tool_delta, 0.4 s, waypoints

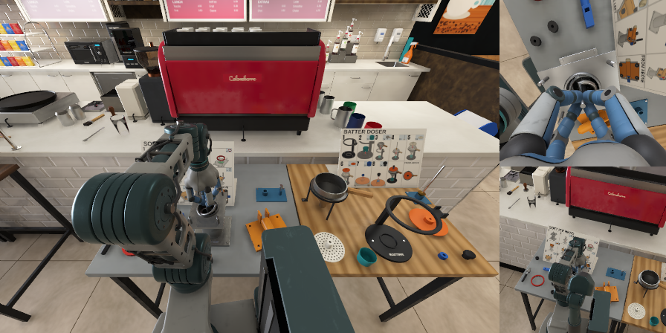R -152 528 453, 0 100 0, 87 0 50, 5, tips 0 -12 157, 12 0 157, 0 13 157, -12 0 157. Base. Head -98 39. Camera 724, 0 64 77, 100 0 0

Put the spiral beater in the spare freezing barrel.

R499500545500501500495t500517490i473500481m500472480r527500481 B500500500
